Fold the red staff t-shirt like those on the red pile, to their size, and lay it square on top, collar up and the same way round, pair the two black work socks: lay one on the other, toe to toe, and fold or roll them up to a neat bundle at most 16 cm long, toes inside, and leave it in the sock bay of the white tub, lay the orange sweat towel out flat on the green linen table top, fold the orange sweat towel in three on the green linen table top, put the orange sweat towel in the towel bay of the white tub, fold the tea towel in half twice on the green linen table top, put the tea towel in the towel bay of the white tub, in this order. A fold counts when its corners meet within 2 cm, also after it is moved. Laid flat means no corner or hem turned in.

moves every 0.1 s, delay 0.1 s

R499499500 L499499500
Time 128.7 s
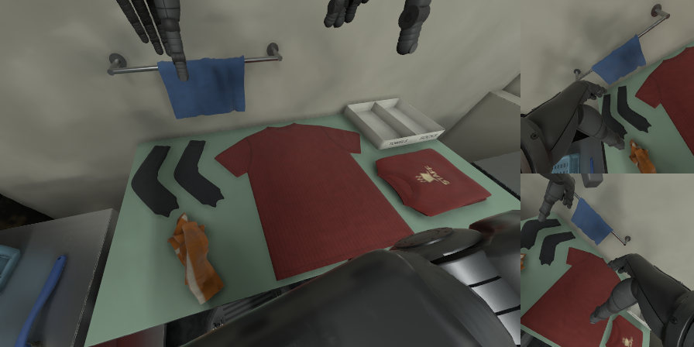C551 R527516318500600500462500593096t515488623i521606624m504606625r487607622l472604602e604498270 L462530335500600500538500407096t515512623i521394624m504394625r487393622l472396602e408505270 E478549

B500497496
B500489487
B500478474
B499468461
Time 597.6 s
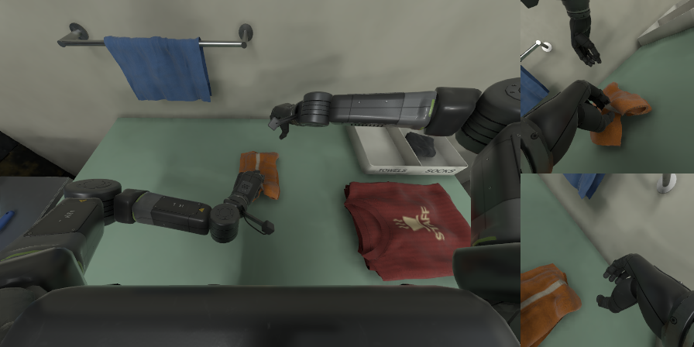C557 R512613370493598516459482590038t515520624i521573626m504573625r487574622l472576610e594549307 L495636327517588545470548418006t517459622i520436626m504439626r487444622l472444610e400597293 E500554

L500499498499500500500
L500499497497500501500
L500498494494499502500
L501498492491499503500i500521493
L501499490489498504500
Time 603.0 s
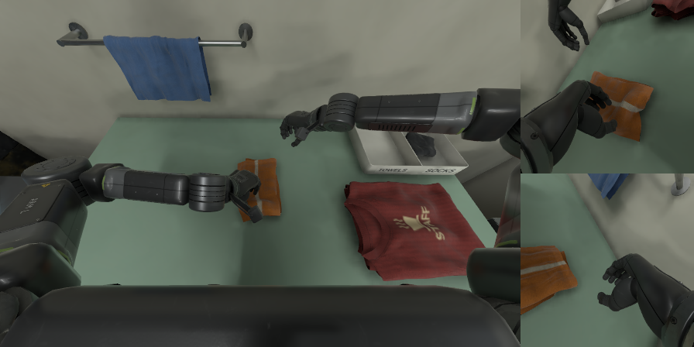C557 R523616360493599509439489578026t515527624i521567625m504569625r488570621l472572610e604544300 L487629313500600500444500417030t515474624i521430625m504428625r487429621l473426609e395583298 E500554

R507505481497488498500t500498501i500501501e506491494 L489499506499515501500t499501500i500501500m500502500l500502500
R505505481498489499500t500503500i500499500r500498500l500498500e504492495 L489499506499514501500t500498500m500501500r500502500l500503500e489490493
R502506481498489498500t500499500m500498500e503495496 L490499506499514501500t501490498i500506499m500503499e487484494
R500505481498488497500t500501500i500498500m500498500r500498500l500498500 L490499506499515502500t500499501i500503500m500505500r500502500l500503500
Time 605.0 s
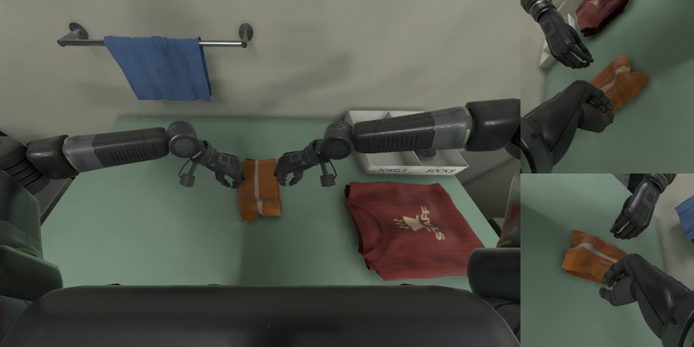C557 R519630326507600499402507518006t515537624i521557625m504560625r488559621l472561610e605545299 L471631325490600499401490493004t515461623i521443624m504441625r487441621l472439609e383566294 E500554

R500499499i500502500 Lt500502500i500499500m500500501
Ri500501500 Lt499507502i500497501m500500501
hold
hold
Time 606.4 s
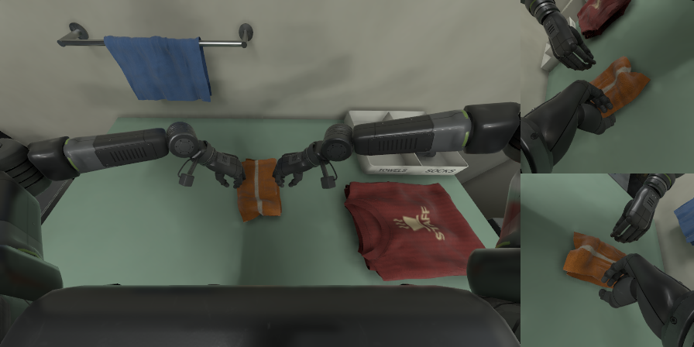C557 R518630325503600499402503517014t515533624i521561625m504561625r488561621l472564610e605546299 L472632325494600499400494494013t515467624i521439625m504439625r487439621l472436609e383566293 E500554

R494503493502499510500r500503500 L506501507501500489500r500497500e497507495
R494503494502499510500t500495500i500505500m500505500r500504500l500505500 L507502507501500489500t500505500i500495500m500495500r500496500l500495500
R493503494501499510500t500497500i500502500m500502500r500502500l500502500 L507502508501500489500t500503500i500497500m500497500l500497500
R493504494501499511500t500495500i500505500m500505500r500505500l500505500 L507503507501500489500t500505500i500495500m500495500r500495500l500495500
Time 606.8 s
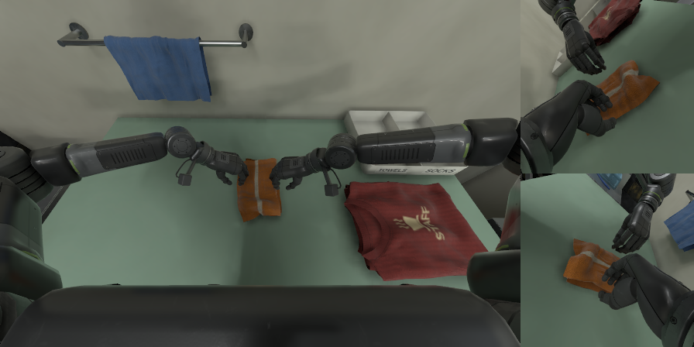C557 R516632323491600501402491516020t515530624i521564625m504565625r488565621l472567610e609551296 L474633328507600500400507494020t515471624i521436625m504435625r487435621l472433609e382569291 E500554

R493504494502498511500t500498500i500502500m500502500r500502500l500502500 L506502507501500489500t500502500i500497500m500498500r500497500l500498500
R493503493502498511500t500494500i500506500m500506500r500505500l500506500 L506502506501500489500t500505500i500495500m500495500r500495500l500495500
R493503493502498510500t500497500i500502500m500502500r500502500l500502500 L506502507501500489500t500503500i500498500m500498500r500498500l500497500
R493504493501499510500t500494500i500506500m500506500r500506500l501506499 L506503507501500489500t500506500i500495500m500494500r500495500l500494500
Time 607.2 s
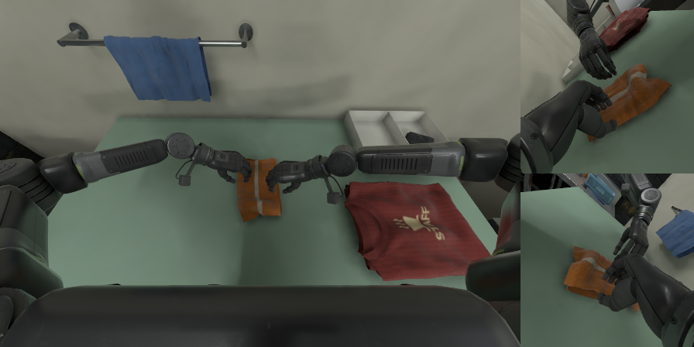C557 R512633321476597503404476513031t515524624i521570625m504570625r488570621l472573610e612559293 L478634332523597501403523494031t515476624i521430625m504430625r487429621l472427610e381575289 E500554

R493504494501499510500t500498500i500502500m500502500r500502500l501502499 L507503507501500489500t500503500i500498500m500498500r500498500l500498500
R493504494501499510500t500494500i500506500m500505500r500506500l500506500 L507503506501500490500t500505500i500494500m500495500r500494500l500495500
R494503494502499509500t500498500i500502500m500502500r500502500l500502500 L506502506501500491500t500502500i500498500m500498500r500498500l500498500
R496502495502499507500t500496500i500504500m500504500r500504500l500504500 L505501504500500493500t500504500i500496500m500496500r500496500l500496500
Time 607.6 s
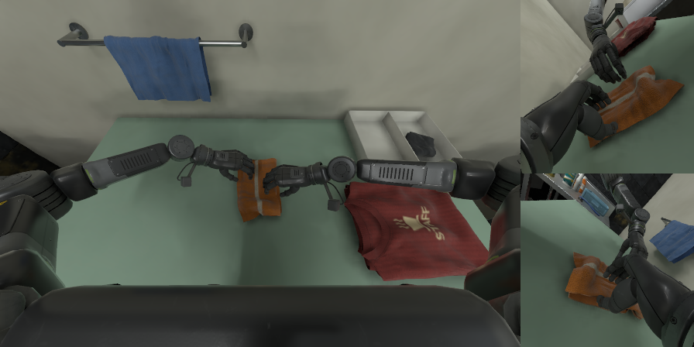C557 R509635319463593503408463511041t515519624i521575625m504575625r488576622l472578609e614570288 L481635335536593502407537495041t515481624i521425625m504425625r487424622l472422610e383582287 E500554

R498502497501500505500l500502500 L503501502500500495500
R499505498 L501505500
R499510499 L500510499
R499511499 L500511499
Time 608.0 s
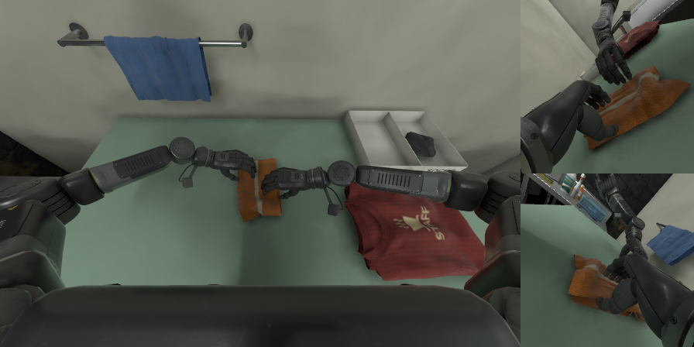C557 R508637318458591504410458511046t514517624i521578625m504578625r487578622l472580609e615576284 L482637336542591502409542495047t515484624i521422625m504422625r487422622l472420610e384586286 E500554

R499509499 L500509500
R500507499 L500507500
R500505500 L500505499
Rt501499500
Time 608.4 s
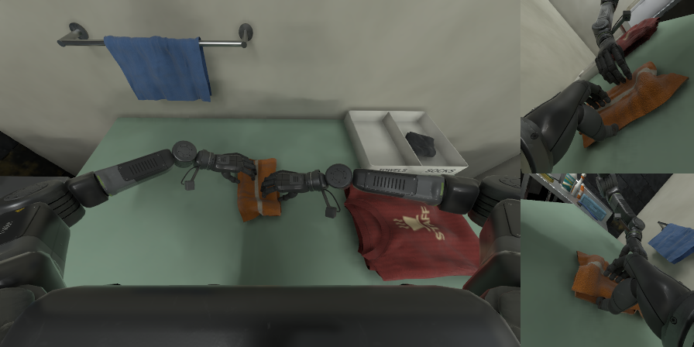C557 R507640318458591504410458511046t515517624i521578625m504578625r487578622l472580609e614579284 L482640336542591502409542495047t515484624i521422625m504422625r487422622l472420610e385589286 E500554

hold
Lt501501501
hold
Rt500497501
L499502499
L498502499t501501500e498498500
Rt500496501 L494502498
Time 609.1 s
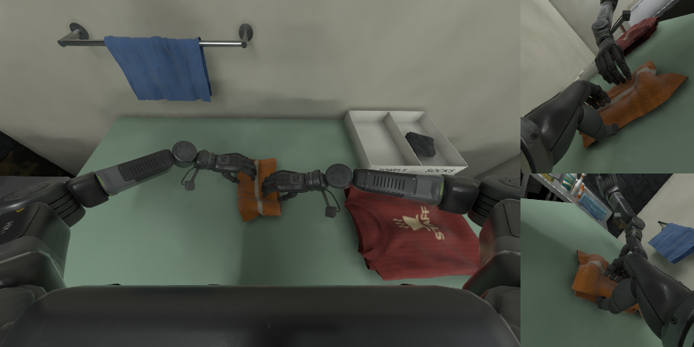C557 R508640319458591505410458511045t515517624i521578625m504578625r487578622l472580609e614579284 L482640336542591503409542495046t514483625i521422625m504422625r487422622l472420610e385589286 E500554

L489501498t502503500
L485501497
Rt500495500 L482501496t501505501
L481501496t501506501
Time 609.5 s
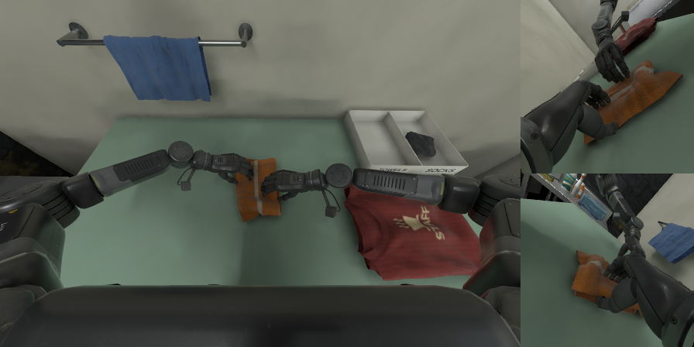C557 R507640318458591505410458511045t515518625i521578625m504578625r487578622l472580609e614579284 L479640335542591503409542495044t515481624i521422625m504422625r487422622l472420610e383588284 E500554

L481501496t500507500
Rt500495500 L481501496
L480501496t500508500
Rt499494500 L481501497t500508501
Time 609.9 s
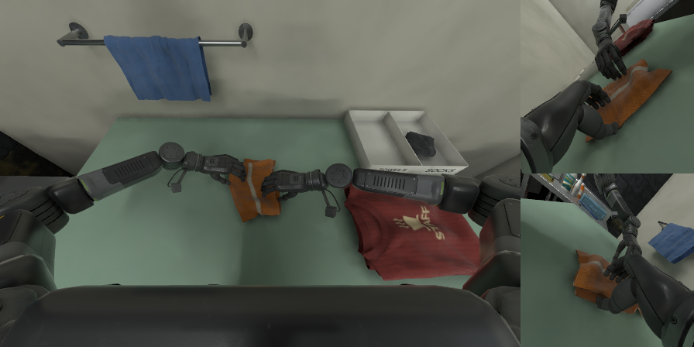C557 R507640319458591505410458511046t515517624i521578625m504578625r487578622l472580609e614579284 L472640334542591503409542495044t516482624i521422625m504422625r487422622l472420610e379587280 E500554

L482501497
L485501497t499508501
R500502499 L489501498t499508500
Rt500494501 L494501499
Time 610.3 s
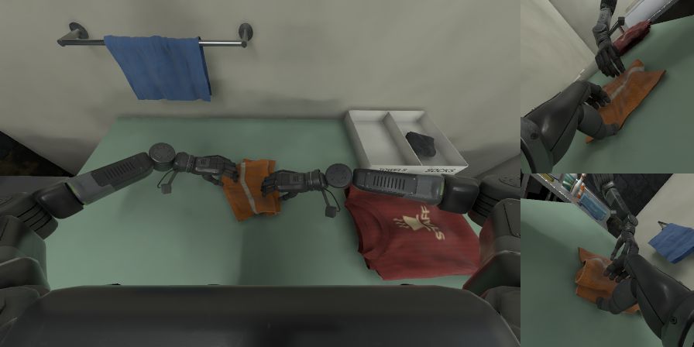C557 R507640318458591505410458511046t515517624i521578625m504578625r487578622l472580609e614579284 L466640333542591503409542495045t516483625i521422625m504422625r487422622l472420610e377586277 E500554

Lt500508500
hold
L498502499
hold
Rt500493500 Lt500508500
L497502499
L495502499e498496499
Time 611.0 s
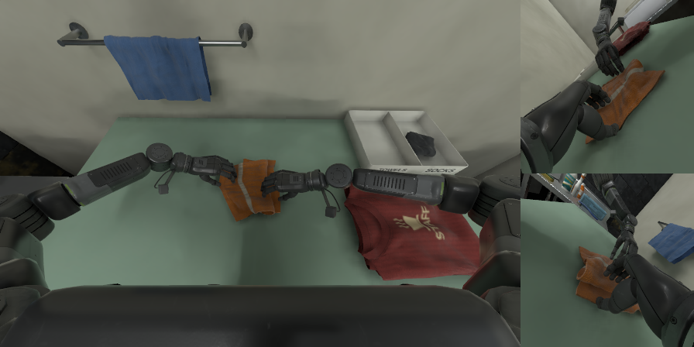C557 R507640318458591505410458511046t515517624i521578625m504578625r487578622l472580609e614579284 L464640333542591503409542495046t515484624i521422625m504422625r487422622l472420610e376586276 E500554

L491502499
L488501499
L485502498
Rt501492501 L483502498
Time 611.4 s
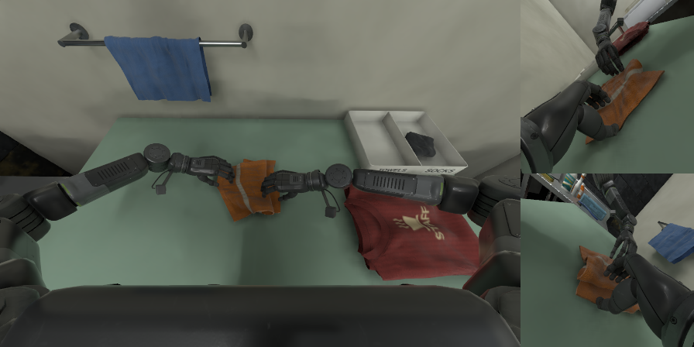C557 R507640319458591505410458511046t515517624i521578625m504578625r487578622l472580609e614580284 L462640333542591503409542495047t515484624i521422625m504422625r487422622l472420610e375585275 E500554

L483502498
L483502498
L483502498
L482502498
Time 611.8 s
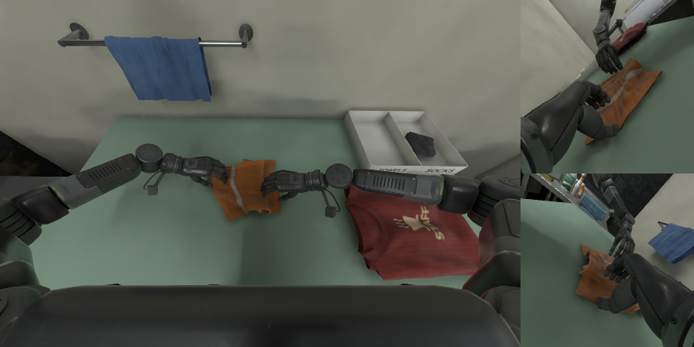C557 R507640319458591505410458511047t515516625i521578625m504578625r487578622l472580609e614579284 L456640332542591503409542495047t515484624i521422625m504422625r487422622l472420610e373584273 E500554

L482502498
L483502498
Rt500492500 L484502498t500507501
L485502498
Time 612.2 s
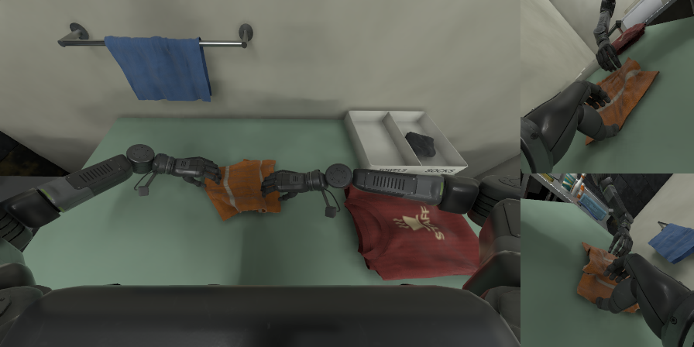C557 R507640319458591505410458511047t515516625i521578625m504578625r487578622l472580609e614579284 L450640332542591503409542495047t515484624i521422625m504422625r487422622l472420610e371583270 E500554

L489502499
L492502499
hold
Lt499509500
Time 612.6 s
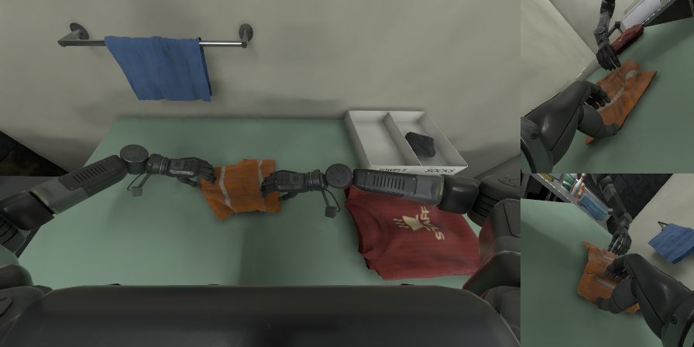C557 R507640319458591505410458511047t515516625i521578625m504578625r487578622l472580609e614579284 L446640331542591503409542495046t515483625i521422625m504422625r487422622l472420610e370582268 E500554

Rt501491500
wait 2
L498497499
L499492499t500504500r500502500l500501500
L500490497i500501500m500501500r500501500
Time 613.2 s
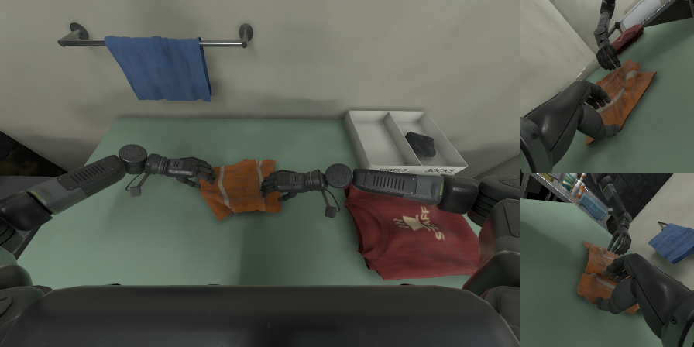C557 R507640319458591505410458511047t515516624i521578625m504578625r487578622l472580609e614580284 L446640331542591503409542495047t515485625i521422625m504422625r487422622l472420610e370582268 E500554

L503489494t501498500i500503500m500503500r500502500
L507486487t500495500l501502500
Rt500492500 L510483481t500494500i500503500m500503500r500503500l501503500e491486489
L515487475500498498500t500495500e490486486
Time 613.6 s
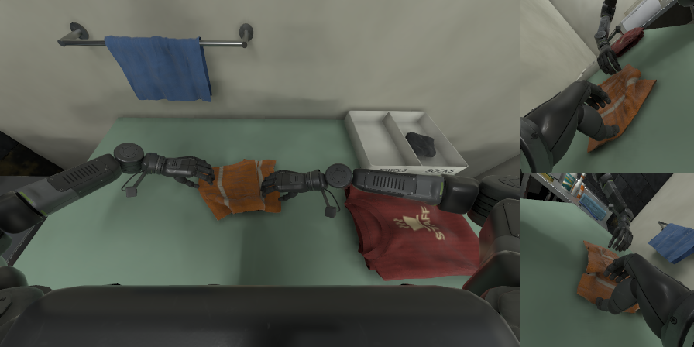C557 R508640319458591505410458511047t515515624i521578625m504578625r487578622l472580609e614579284 L446636329542591502409542495046t515486625i521425625m504425625r487424622l472421610e369579266 E500554

L519493471501497496500t500496500i500502500m500502500r500503500l500503500
L524499469501496495500t501487498i500507499m500505499
L527499469501495494500t500496500i500503500m500503500r500503500l500503500
L528499470500495494500t500495499i500503500m500502500
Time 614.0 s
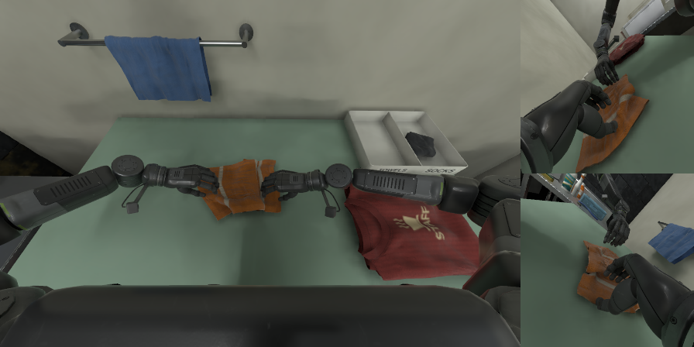C557 R507640319458591505410458511047t515516624i521578625m504578625r487578622l472580609e614579284 L455633317546589505412546491030t515475624i521430625m504429625r487427622l473425610e365576260 E500554

L526500471500496495500t500502500i500499500r500502500l500501500
Rt500493501 L522504474500497496500l500501500
L517507478500497497500
L512509485
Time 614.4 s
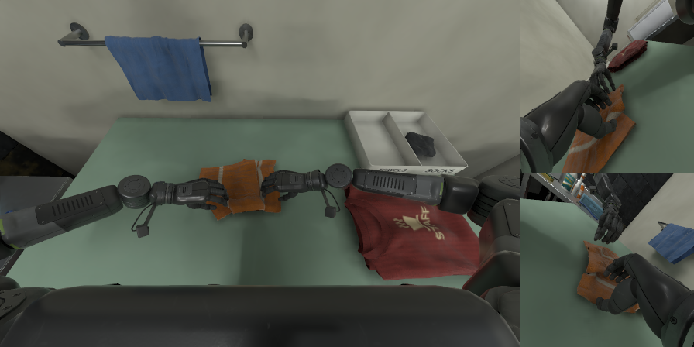C557 R507640319458591505410458511047t515516624i521578625m504578625r487578622l472580609e614580284 L464634306551586508415552487031t515476624i521430625m504430625r487429622l473427610e364577256 E500554

L507510491
Rt501492500 L503511496
L501511499
L501509501
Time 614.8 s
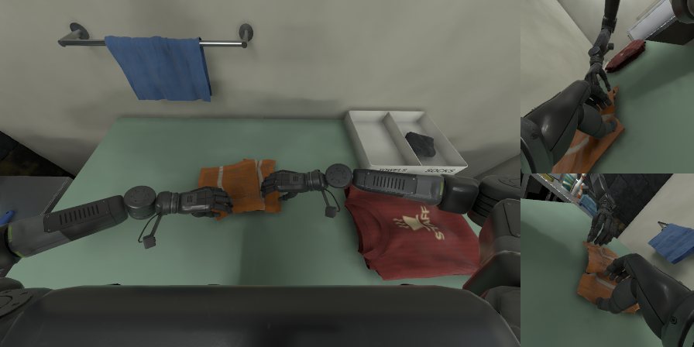C557 R507640319458591505410458511047t515516624i521578625m504578625r487578622l472580609e614579284 L466638303552585509416552486031t515476624i521430625m504430625r487429622l473427610e365579255 E500554

L501508500
L500506500
L500504500
L499502500t500498500m500501500r500505500l500504500
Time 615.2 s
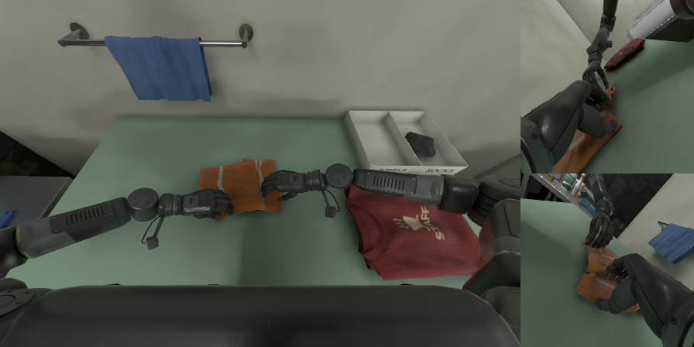C557 R507640319458591505410458511047t515516624i521578625m504578625r487578622l472580609e614579284 L466641303552585509416553486030t515475624i521430625m504430625r487429622l473427610e366581255 E500554

L497501499t500494499i500503499m500502499l500505500
L492501498t501490498i500505499m500503499
L489500497t501493499l500503500
L485499496t500497500i500502500m500502500r500502500
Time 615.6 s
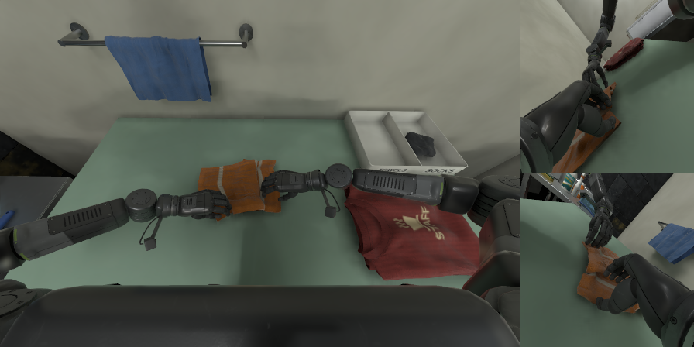C557 R507640319458591505410458511047t515516624i521578625m504578625r487578622l472580609e614579284 L464641302552585509416552486020t516468622i521433624m504432624r487434622l473432610e365581254 E500554

L484499495t499510502i500496501m500498501r500495500l500495500
L483500496m500497501
L484500496i500497501
L487500497
